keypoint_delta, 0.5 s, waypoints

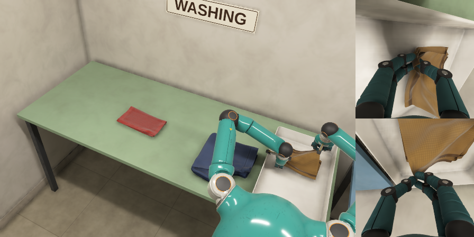R 782 1161 1124, 25 89 37, -85 2 53, 0, tips 0 -5 147, 12 8 146, -12 6 148. L 595 1263 1117, 24 86 45, 39 -51 77, 0, tips 0 8 145, 12 -6 145, -12 -5 147. Base. Camera 1297, 2 66 75, 100 -3 0

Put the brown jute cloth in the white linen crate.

R519562524499511457500514458t500515492i500493497m500485493 L500500500t500484492i500510495m500514493 B500500500
